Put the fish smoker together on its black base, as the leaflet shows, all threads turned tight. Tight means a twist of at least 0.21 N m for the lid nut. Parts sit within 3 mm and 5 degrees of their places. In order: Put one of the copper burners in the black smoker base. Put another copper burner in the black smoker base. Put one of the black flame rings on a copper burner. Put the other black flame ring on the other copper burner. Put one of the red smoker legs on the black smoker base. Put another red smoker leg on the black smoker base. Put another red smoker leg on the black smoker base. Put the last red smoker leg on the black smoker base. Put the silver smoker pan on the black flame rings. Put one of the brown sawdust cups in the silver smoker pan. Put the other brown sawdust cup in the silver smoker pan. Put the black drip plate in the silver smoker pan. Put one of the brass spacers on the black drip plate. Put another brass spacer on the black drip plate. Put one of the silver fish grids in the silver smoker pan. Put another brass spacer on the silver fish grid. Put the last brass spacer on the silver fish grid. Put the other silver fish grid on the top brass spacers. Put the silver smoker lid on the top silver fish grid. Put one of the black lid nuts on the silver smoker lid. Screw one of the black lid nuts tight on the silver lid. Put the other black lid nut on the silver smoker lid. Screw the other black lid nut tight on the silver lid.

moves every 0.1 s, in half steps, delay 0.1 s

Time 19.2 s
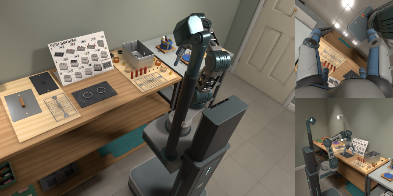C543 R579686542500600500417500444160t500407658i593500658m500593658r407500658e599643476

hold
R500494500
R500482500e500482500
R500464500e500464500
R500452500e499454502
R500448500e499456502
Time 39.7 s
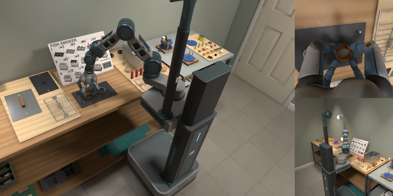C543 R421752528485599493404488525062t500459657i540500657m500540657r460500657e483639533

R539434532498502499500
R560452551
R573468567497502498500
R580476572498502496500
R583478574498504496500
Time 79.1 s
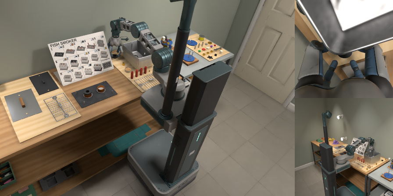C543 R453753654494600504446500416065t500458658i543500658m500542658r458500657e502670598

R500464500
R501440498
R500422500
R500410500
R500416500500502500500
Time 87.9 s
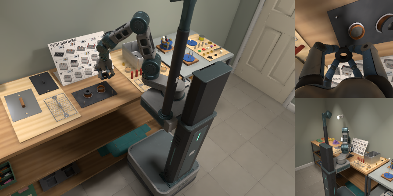C543 R445740555497598519409489539045t500468657i532500658m500532657r467500657e500628532

R487532444502500501500
R495530471
R499522487
R501512496
hold
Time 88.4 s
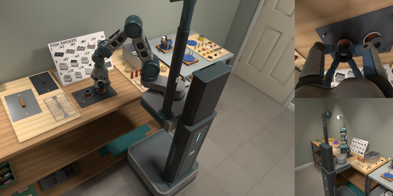C543 R441747543496598521409488539045t500468657i532500658m500532657r467500657e492631524

hold
hold
hold
R499506502
R496514502
R496516502
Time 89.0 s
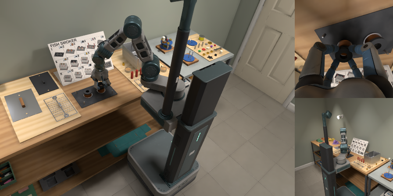C543 R441749542496598520409488539045t500468657i532500658m500532657r467500657e492631524

R499512502
R502506494i484500493
R502502489497500501500
R502500494491500499500
R499502504484500499500
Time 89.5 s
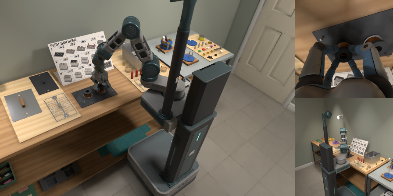C543 R441751541496598519409488539045t500468657i532500657m500532657r467500657e490632524

R499506509481500497500
R499508509481500497500
R498508506488500500500
R499508504
hold
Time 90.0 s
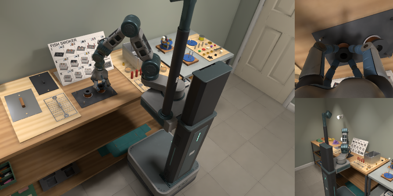C543 R441753543497600506409495540045t500468657i532500657m500532657r467500657e489633531

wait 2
Rt500505498i492500497m500492497r507500497
R500500500t500499500i499500500m500501500r499500500
Rt500498500i502500500m500502500r498500500
R502496501t500496500i504500500m500504500r496500500
R502484501t500491500i510500500m500509500r492500500
R502468501
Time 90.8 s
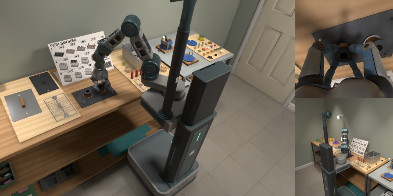C543 R441752543497600506409495540053t500464657i535500657m500536658r464500657e489633532

R509446508i506500500
R523434520498498499500t500499500
R547444538495496497500
R568462554493494496500
R579482566492492495500
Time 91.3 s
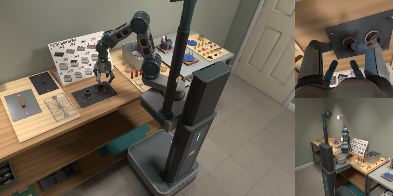C543 R448739548498600504408497538066t500457657i543500658m500543658r458500657e501628533

R585494570492490495500
R587500571492490495500
R589500573492490495500
R587500571492492495500
R586502573492492495500
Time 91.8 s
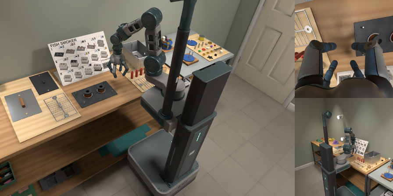C543 R471737567502600496405503530066t500458657i543500658m500543658r458500657e517625544

R584502569492492495500
R578502563493492496500
R564512552495494497500
R547522538498496496500
R528522523499498497500
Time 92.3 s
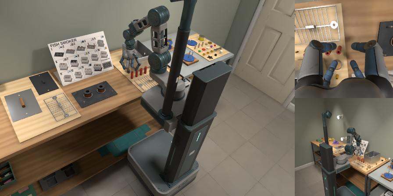C543 R491739583506599490403508523066t500458657i543500658m500543658r457500657e526625554

R514516512
R505510503
R502504501500500500500
hold
hold
R498510499500498500500t500511500i488500500m500488500r511500500
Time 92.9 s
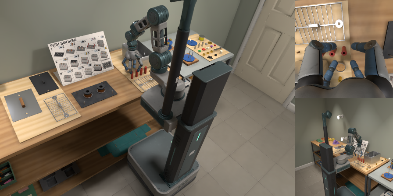C543 R494742585507599490403509522066t500458657i543500658m500543658r457500657e526626558

R497522498500496500500
R496530499t500512500i488500500m500487500r511500500
R497530501t500501500i498500499m500497499r502500500
R500524500t500504498i493500497m500492497r507500498
R501514498t500504500i495500500m500496500r504500500
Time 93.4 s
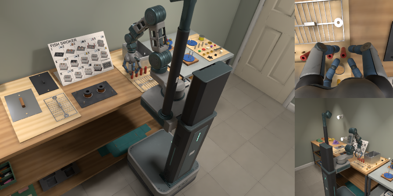C543 R493748585507599490403509521041t500470657i530500657m500530658r469500657e522627561

R500506500t500504501i497500501
Rt500502501i499500501r502500501
Rt500503499i495500499m500495499r506500499
Rt500501500i499500500m500499500r499500500
Rt500504500i496500500m500495500r504500500
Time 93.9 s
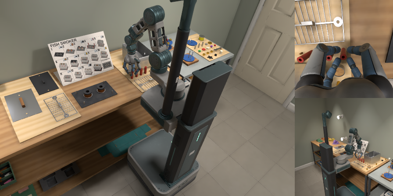C543 R493750585507599490403509521032t500474657i526500657m500525657r474500657e521628562

Ri497500501r503500501
R500502500t500505500i496500500m500496500
Rt500505500i496500500m500495500r504500500
Rt500505500i495500500r505500500
Rt500505500m500495500r505500500
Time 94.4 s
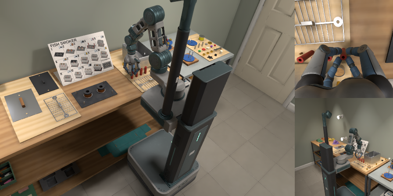C543 R493750585507599490403509521021t500480657i521500657m500520657r478500658e521628562

Rt500499500i495500500m500501500r502500500
Rt500499500i495500500r500500499
Rt500504498i496500498m500495497r506500497
R502498501t500511495i488500493m500485493r515500493
R502494501t500515493i481500488m500478489r523500489
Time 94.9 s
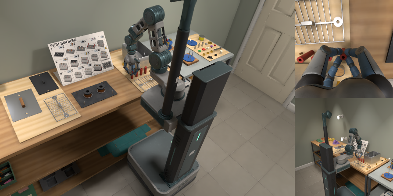C543 R493750585507599490403509521018t500482658i516500658m500518657r480500658e521628562

R500482500t500515492i479500487m500477487r524500487
R499468497m500478488
R493450493i480500488
R480436487t500514493
R456442476500500500500
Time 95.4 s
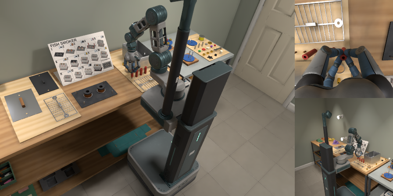C543 R493743585506599490403508521013t500484657i514500656m500516657r482500657e525626558

R433458463
R416478452500500500500
R410494448
R406500446
R406502446502502501500
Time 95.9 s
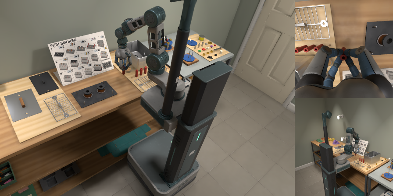C543 R475734575506599490403508521013t500484657i514500656m500516657r482500657e519626550

R406500446
R406500446
R407500449
R407502449i481500489m500478487
R408500447501502503500
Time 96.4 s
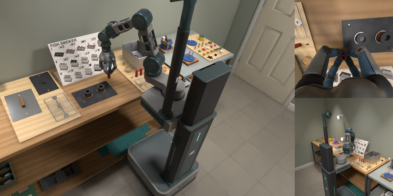C543 R450734560507599491403508522013t500484657i514500656m500516657r482500657e502630545

R406500446
R406500446
R407502449
R408502447502500501500
R408502447
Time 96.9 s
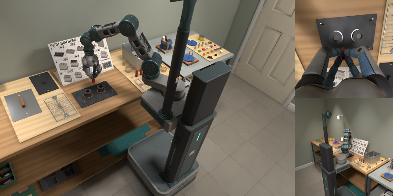C543 R425734546506599491403508523013t500484657i514500656m500516657r482500657e484638539

R411504449501502503500
R420508457
R438518467501500503500
R458528477
R477526487
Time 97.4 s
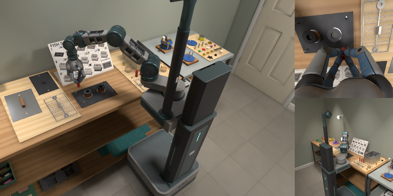C543 R403737534506600492403507523013t500484657i514500656m500516657r482500657e468652532

R490518493
R498510499i482500490m501477487r524500486
R500504500
hold
hold
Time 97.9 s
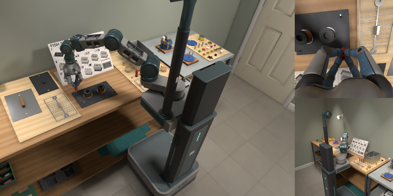C543 R400741532505600492403507523013t500484657i515500657m500516657r482500657e465655531

hold
R500504500503500502500
R500510500507500504500m501477487
R500510500507500504500m501477487
R501510503m501477487
R502510501m501477486
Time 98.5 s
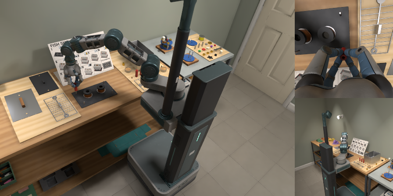C543 R400743532503600496403504524013t500484657i515500657m500516657r482500657e466654530

R500510500m502477486
R500508500m502477486
R500508500m502477486
Rm502477486
Rm502477486
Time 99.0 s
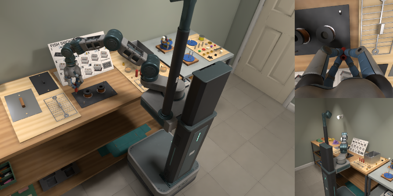C543 R400745532503600496403503524013t500484657i515500657m500516657r482500657e466655530

R500500500m502477486
Ri483500490m502477486
R500502500m502477486
R500510500m502477486
R500520500m502477486
R500524500m502477486
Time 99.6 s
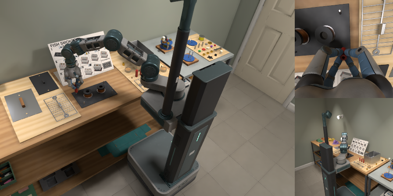C543 R400747532502600496403503524013t500484657i515500657m500516657r483500657e465655530

R500518500m502477486
R500508500m502477486
Rm502477486
Rm502477486
Ri483501491m502477486
Rt500510495i487500493m502482490r519500490
Rt500504498i496500498m501494497r506500497
R500500500t500499500i501500500m500501500r499500500
Rt500497500i503500500m500503500r497500500
R500498500t500495500i505500500m500505500r495500500
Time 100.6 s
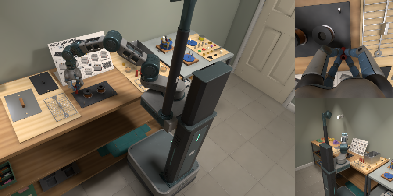C543 R400750532502600496403503524016t500482657i516500657m500518657r481500658e464657530

R500486500t500492500i510500500m500508500r492500500
R502470501i508500500r494500500
R507446504r497500500
R516432508
R537436520501498498500
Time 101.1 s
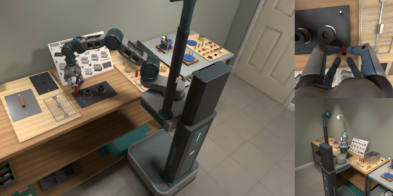C543 R401742533502600496403503524032t500474657i525500657m500526657r474500658e466654530

R557450533503498495500
R576472545506496494500
R589490551506494494500
R594500554507494493500
R594502554507496493500
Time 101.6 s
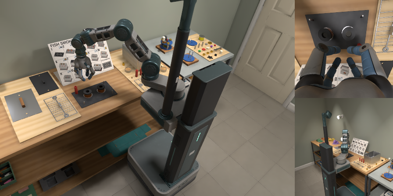C543 R419733543505600500402505520033t500474657i526500657m500526657r474500658e479640533

R595504553507496493500
R594504554507494493500
R594504554505494492500
R592504553505496492500
R592502553507496493500
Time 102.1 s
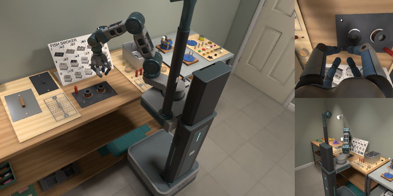C543 R444734558511599506402510516033t500474657i526500657m500526657r474500658e495632538

R595502553507494493500
R595502553507494493500
R592504553507496493500
R592504553505496492500
R594504554505494492500
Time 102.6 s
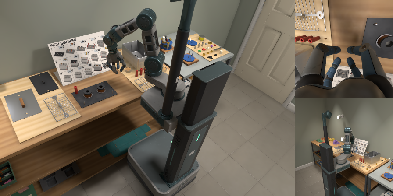C543 R469735572516598513402514512033t500474657i526500657m500526657r474500658e510627543

R594502554507494493500
R592502553507496493500
R587504550505496492500
R579508544504496493500
R562518533503498495500
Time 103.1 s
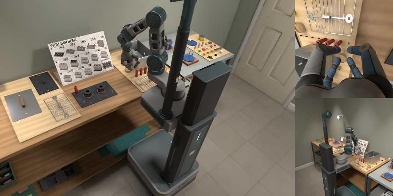C543 R493736586521596519402520508033t500474657i526500657m500526657r474500658e523625547

R544526524504498498500
R523526515
R510520507501500498500
R502512501
R498504499
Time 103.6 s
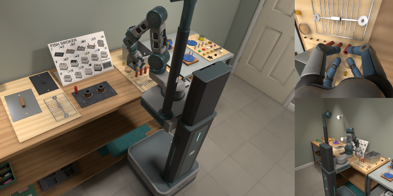C543 R502742591523595521403522508033t500474657i526500657m500526657r474500658e524625550

hold
hold
R499510502
R499522502
R499532502500498500500
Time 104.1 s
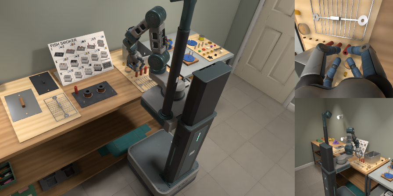C543 R502743591523595521403522508033t500474657i526500657m500526657r474500658e523625551

R500532500
R500524500
R500514500
R500508500
hold
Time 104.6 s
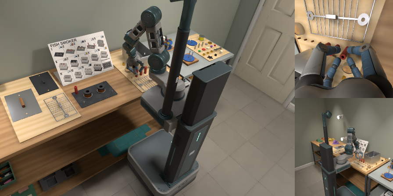C543 R502750591523595521403522507033t500474657i526500657m500526657r474500658e517627554

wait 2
R500500500t500504500i496500500m500495500r505500500
hold
Rt500504500r505500500
Rt500504501i496500501m500495500r505500500
Rt500504501m500495500r505500500
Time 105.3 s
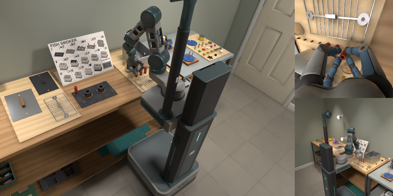C543 R501750591523595521403522507025t500478657i522500657m500522657r478500658e516627555

Rt500505500i496500500m500495500r505500500
Rt500506500i495500500m500495500r506500500
Rt500501500i494500500m500501500r501500500
R500498500t500504498i494500498m500494497r506500497
R500496500t500510494i487500492m500485492r515500491
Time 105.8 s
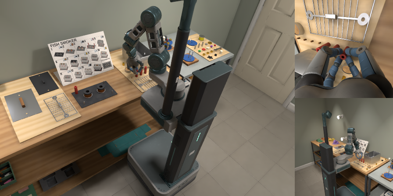C543 R501750591523595521403522507017t500482659i518500658m500518658r483500659e516627555

R500484500t500512494i485500491m500482491r518500490
R500468500t500510494
R494448494
R484436485t500510495i485500492m500483491r517500491
R465442465499502502500t500511494i482500490m500481489r519500489
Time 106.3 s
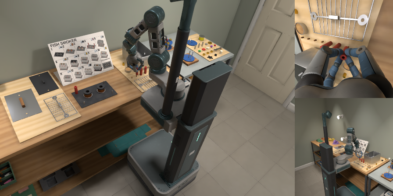C543 R501743591523595521403522507014t500484657i517500657m500517657r484500657e522626551

R449458447499504502500t500513494i480500489m500479488r521500488
R432476432500506500500t500513493i479500488m500478487r522500487
R425492425498506499500
R423500423497504501500
R425500425498504503500
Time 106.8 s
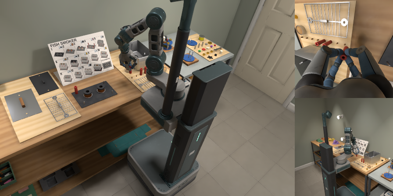C543 R487734576522595520403521510013t500484656i517500657m500516657r484500657e521625542

R425500425498506503500
R423500423499506502500
R422500425499504502500
R425500425498504503500
R426500423498506503500
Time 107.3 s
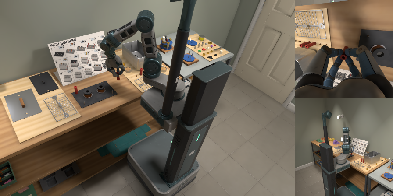C543 R466734556522596518403519515013t500484656i517500657m500516657r484500657e507627534

R425500425498506503500
R424500426498504503500
R425500425497504501500
R425500425497506501500
R425502425498506503500t500512494i479501487r522501487
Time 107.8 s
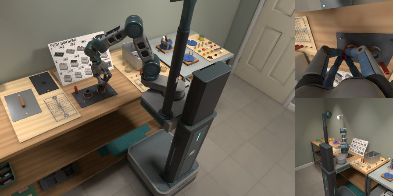C543 R446734536521597515403518519013t500484656i517500657m500516657r484500657e492631524

R425502425
R425504425498504503500
R427506428498506503500
R436508437i479501487m499477486r522501487
R451518451499502502500i479501487r522501487
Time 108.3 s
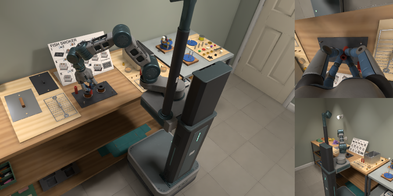C543 R426735515520597513404517524013t500484656i516500657m500516657r484500657e477640512

R465528465499502502500i479501487r522501487
R482528483i479501488m499477487r522501487
R493520496i479501488m499477487r522501487
Ri479501488m499477487r522501487
R500502500i479502487m499477486r522502487
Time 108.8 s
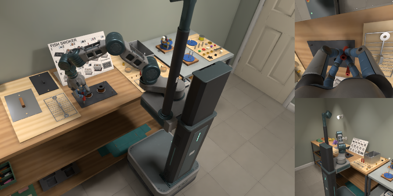C543 R418740507520597512405517525013t500484656i516500657m500516657r484500657e470648507

Ri479502487m499477486r522502487
Ri479502487m499477486r522502487
Ri479502487m499477486r522502487
Ri479502488m499477486r522502487
Ri479502488m499477486r522502487
Ri479502488m499477486r522502487
R500500500501500503500i479502487m499477486r522502487
R502506501502500508500i479502487m499477486r522502487
R506512499502500511500i479502487m499477486r522502487
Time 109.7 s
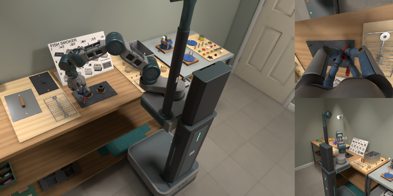C543 R418741507519597512404516525013t500484656i516500657m500516657r484500657e470648507

R506514499501500510500t500512495i479502488m499477486r522502487
R503512499499500504500i479502488m499477486r522502487
R499510502i479502488m499477486r522502487
R499508502t500512494i479502488m499477486r522502487
R500508500i479502488m499477486r522502487
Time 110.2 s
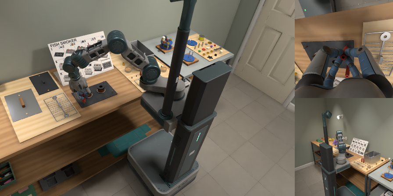C543 R418744507513598513404510525013t500484657i516500657m500516657r484500657e472646507

R500508500i479502488m499477486r522502487
R500506500i479502488m499477486r522502487
Ri479502488m499477486r522502487
Ri479502488m499477486r522502487
Ri479502488m499477486r522502487
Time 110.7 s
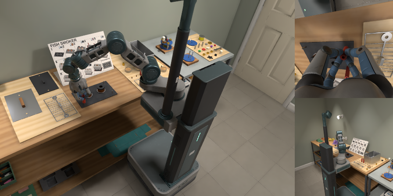C543 R418746507513598513404510525013t500484657i516500657m500516657r484500657e472646507

R500502500i479502488m499477486r522502487
R500512500i479502488m498477486r522502487
R500522500i479502488m498477486r522502487
R500522500i479502488m498477486r522502487
R502516501i479502488m498477486r522502487
R502508501i479502488m498477486r522502487
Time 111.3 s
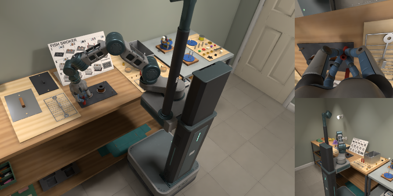C543 R418750507513598513404510525013t500484657i516500657m500516657r484500657e470648507

Ri479503488m498477486r522502487
Ri479503488m498477486r522503487
Ri479503488m498477486r522503487
Rt500509496i484502491m499482490r517502491
Rt500503498i494501497m500494497r506501497
R500500500t500499500i501500500m500501500r499500500
Rt500497500i503500500m500503500r497500500
R500498500t500495500i505500500m500505500r495500500
R502484501t500491500i509500500m500509500r491500500
